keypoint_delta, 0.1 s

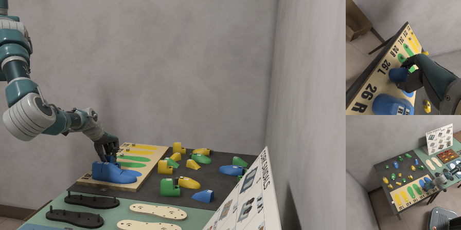R -229 464 1246, 30 95 -5, 21 -1 98, 36, tips 15 21 124, 24 71 125, 6 71 125, -10 43 56, -22 42 51. Base. Camera 511, 1 21 98, 100 -4 0

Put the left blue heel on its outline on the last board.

R500498500499501495501501504t500499500i500501500m500501500r500499500l501499501 B500500500
